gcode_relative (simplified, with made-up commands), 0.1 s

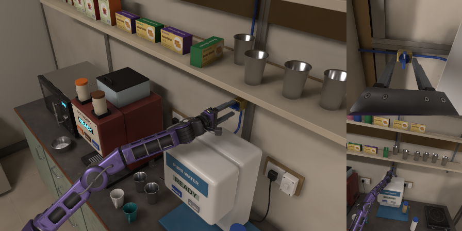R 871 -181 1419, 100 -6 4, 4 0 -100, 45. Camera 37 -800 2066, 54 63 -56, 76 -65 -1

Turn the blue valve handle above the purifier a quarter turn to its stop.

G91 G1 X-13.0 Y0.0 Z0.3 A0.1 B-0.2 C0.0 S68.3
